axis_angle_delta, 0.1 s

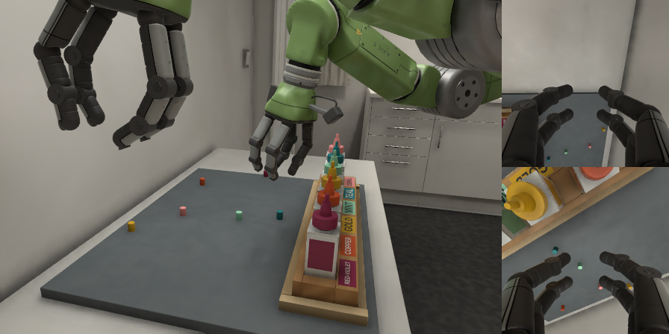R 508 44 159, 22 -1 -98, 46 88 9, 37, tips 18 -26 147, 18 27 147, -18 27 146, -18 -26 147. L 597 383 296, 23 8 -97, 97 4 24, 33, tips 18 24 147, 18 -24 147, -18 -24 146, -18 24 147. Base. Camera 403 652 355, 23 -92 -31, -97 -25 2

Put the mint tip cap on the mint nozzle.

right position: 4.6 -3.2 -3.7; rotation: -0.29 -0.44 0.85 14.1; gripper: 3.7; thumb: 0.0 0.0 0.0; index: 0.0 -0.1 0.0; middle: 0.0 0.0 0.0; ring: 0.0 0.0 0.0
left position: 0.0 0.0 0.0; gripper: 3.3; index: 0.0 -0.1 0.0; middle: 0.0 0.0 0.0; ring: 0.0 0.0 0.0
base: 0.0 0.0 0.0
